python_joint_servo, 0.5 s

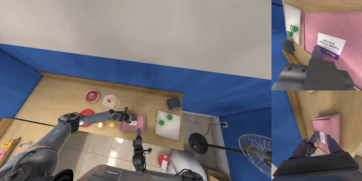R joints -1 17 -101 85 78 -32 -64, 207 -18 173, 78 10 -62, -61 -8 -79, 66. L joints 29 29 -90 72 -17 -1 -69, 325 31 89, 9 -64 -77, -3 77 -64, 0. Torso joints 736. Base. Head 10 66. Camera 219 10 1046, 40 7 -91, 18 -98 0
right.servo_j([-0.022, 0.291, -1.755, 1.478, 1.366, -0.559, -1.120])
right.gripper.move(0.066)
left.servo_j([0.505, 0.513, -1.573, 1.265, -0.294, -0.023, -1.199])
left.gripper.move(0.000)
torso.move(0.736)
base.move(0.000, 0.000, 0.000)
head.move(0.176, 1.151)

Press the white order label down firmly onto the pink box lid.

right.servo_j([-0.067, 0.336, -1.717, 1.553, 1.376, -0.511, -1.178])
left.servo_j([0.493, 0.536, -1.574, 1.319, -0.284, -0.056, -1.198])
head.move(0.177, 1.151)
